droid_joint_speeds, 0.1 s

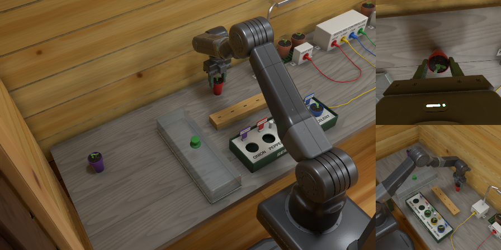R joints 4 67 47 0 65 -5, 742 -111 64, 0 -1 -100, 2 -100 1, 52. Torso joints 470. Base. Camera -254 555 1077, 61 -31 -73, -51 -86 -6

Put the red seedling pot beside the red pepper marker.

[0.00, 0.00, 0.00, 0.00, 0.00, 0.00, 0.55, 0.000, 0.000, 0.000, 0.00]
